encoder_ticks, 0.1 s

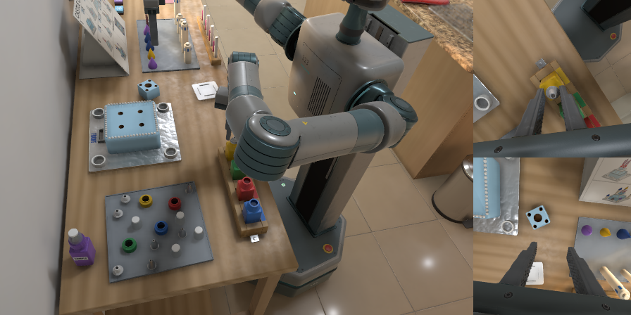R joints 124 79 -104 112 -77 105 -130, 458 -498 1067, 0 0 -100, -26 -96 0, 56. L joints 107 10 -94 129 102 -79 -13, 363 -27 975, 0 0 -100, -77 64 0, 27. Torso joints 658. Base. Camera 768 632 1767, -35 -55 -75, -89 45 9
3462,2943,862,3328,1177,3244,570,56,3260,2167,974,3515,3209,1151,1896,27,658,0,0,2048

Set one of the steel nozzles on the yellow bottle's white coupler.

3462,2943,862,3328,1177,3244,570,56,3278,2184,999,3494,3246,1130,1844,27,658,0,0,2048
